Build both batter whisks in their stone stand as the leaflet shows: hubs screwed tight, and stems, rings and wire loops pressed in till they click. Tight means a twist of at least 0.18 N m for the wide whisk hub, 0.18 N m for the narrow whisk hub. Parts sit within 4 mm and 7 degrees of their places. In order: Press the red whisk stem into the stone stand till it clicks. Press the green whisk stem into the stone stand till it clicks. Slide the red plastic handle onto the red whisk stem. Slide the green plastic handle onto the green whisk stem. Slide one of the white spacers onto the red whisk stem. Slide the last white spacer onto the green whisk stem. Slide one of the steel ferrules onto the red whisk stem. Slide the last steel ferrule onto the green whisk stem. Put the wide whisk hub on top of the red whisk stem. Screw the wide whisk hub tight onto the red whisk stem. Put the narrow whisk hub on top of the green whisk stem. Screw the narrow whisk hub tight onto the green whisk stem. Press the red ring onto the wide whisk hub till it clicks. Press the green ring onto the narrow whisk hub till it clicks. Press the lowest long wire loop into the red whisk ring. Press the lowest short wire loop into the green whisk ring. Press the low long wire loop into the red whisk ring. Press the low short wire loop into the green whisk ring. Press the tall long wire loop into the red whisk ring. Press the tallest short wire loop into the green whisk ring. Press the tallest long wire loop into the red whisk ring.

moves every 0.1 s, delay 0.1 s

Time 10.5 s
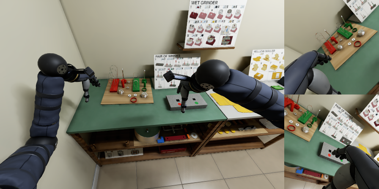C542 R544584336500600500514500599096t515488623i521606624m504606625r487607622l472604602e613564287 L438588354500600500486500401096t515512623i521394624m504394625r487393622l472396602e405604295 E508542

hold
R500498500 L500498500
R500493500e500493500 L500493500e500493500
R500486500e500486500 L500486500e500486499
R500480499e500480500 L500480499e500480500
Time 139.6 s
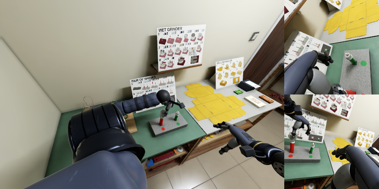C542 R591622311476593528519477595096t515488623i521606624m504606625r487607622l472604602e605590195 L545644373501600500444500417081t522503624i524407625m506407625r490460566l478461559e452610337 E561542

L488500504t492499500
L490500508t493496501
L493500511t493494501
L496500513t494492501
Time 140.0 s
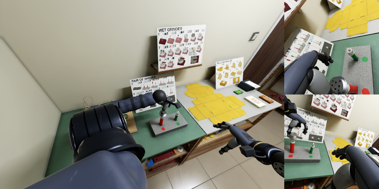C542 R591622311476593528519477595096t515488623i521606624m504606625r487607622l472604602e605590195 L540644374500600500444500417085t517507623i524407625m506407625r490460566l478461559e448608337 E561542

L500500514t496490501
L504500514t499489501
L508499512t502488502
L512499507t506490502
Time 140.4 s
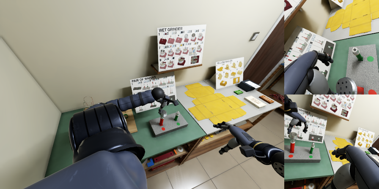C542 R591622311476593528519477595096t515488623i521606624m504606625r487607622l472604602e606590195 L539644379500600500443500418082t508504623i524407625m506407625r490460566l478461559e448607338 E561542

L514499503t508492502
L514500499t510495501
L514501495t511500501
L512501491t512503500
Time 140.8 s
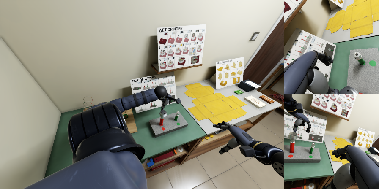C542 R591622310476593527519477595096t515488623i521606624m504606625r487607622l472604602e605590194 L544644381500600500443500418070t507492624i524407625m506407625r490460566l478461559e453607339 E561542

L509501488t511508500
L505501486t508511499
L501501485t504513499e498501498
L496501487t500513499
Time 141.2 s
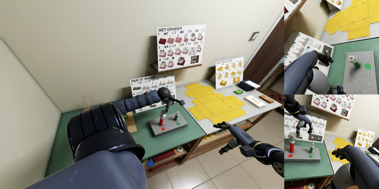C542 R590622310476593527519477595096t515488623i521606624m504606625r487607622l472604602e605590194 L547644377500600500443500418068t521490625i524407625m506407625r490460566l478461559e455609338 E561542

L492501489t497512499
L490500492t494509499
L489500496t493506499
L488500500t492502500
